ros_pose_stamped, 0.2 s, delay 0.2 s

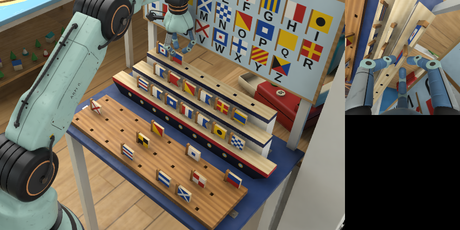R 620 127 967, 6 1 -100, 100 0 6, 25, tips 0 -24 146, 16 10 144, -16 10 144. Base. Camera -236 -592 1733, 55 47 -69, 67 -74 2
pose: {position: {x: 0.6200, y: 0.1271, z: 0.9671}, orientation: {x: 0.707, y: 0.707, z: 0.024, w: 0.020}}
gripper: {position: 0.0254}
thumb: {thumb_x: 0.0000, thumb_y: -0.0243, thumb_z: 0.1456}
index: {index_x: 0.0163, index_y: 0.0097, index_z: 0.1443}
middle: {middle_x: -0.0163, middle_y: 0.0095, middle_z: 0.1444}
base: {forward: 0.0000, left: 0.0000, turn_left: 0.000}

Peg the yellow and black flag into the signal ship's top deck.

pose: {position: {x: 0.5983, y: 0.1189, z: 0.9767}, orientation: {x: 0.707, y: 0.707, z: 0.024, w: 0.020}}
gripper: {position: 0.0342}
thumb: {thumb_x: 0.0000, thumb_y: -0.0255, thumb_z: 0.1465}
index: {index_x: 0.0215, index_y: 0.0127, index_z: 0.1463}
middle: {middle_x: -0.0216, middle_y: 0.0125, middle_z: 0.1462}
base: {forward: -0.0001, left: -0.0001, turn_left: 0.000}
